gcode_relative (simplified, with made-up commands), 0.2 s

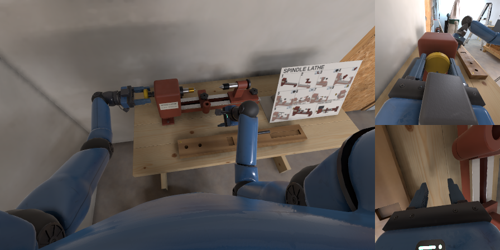R 512 -245 824, 38 27 -88, 92 0 40, 50. L 630 110 945, 0 -100 0, -99 0 -14, 57. Base. Camera 96 -9 1533, 50 -7 -86, -14 -99 0

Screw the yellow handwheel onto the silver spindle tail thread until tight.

T2 G91 G1 X-0.3 Y-0.3 Z0.2 A-0.1 B-22.9 C0.1 S46.7
